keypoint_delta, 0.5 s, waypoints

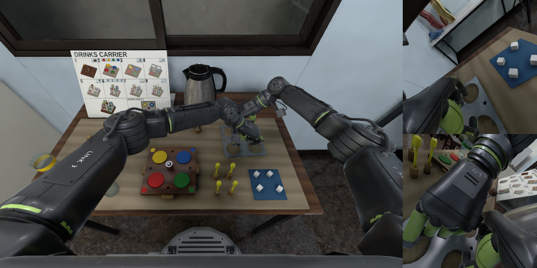R 175 543 464, -1 100 -1, -100 -1 -5, 29, tips 16 17 107, 16 78 108, 6 43 74, -10 40 66, -21 39 60. L 182 549 372, 0 100 0, -100 0 -7, 29, tips 16 -17 107, 16 -77 108, 6 -44 74, -10 -40 66, -21 -39 59. Base. Head 0 52. Camera 585, 0 79 62, 100 0 0

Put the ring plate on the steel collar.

R498536502505501502497501500t500500500i500500500m500500500r500500500l500500500 L498530499504500500495500499t500500500i500500500m501500500r500500499l499500499 B500500500
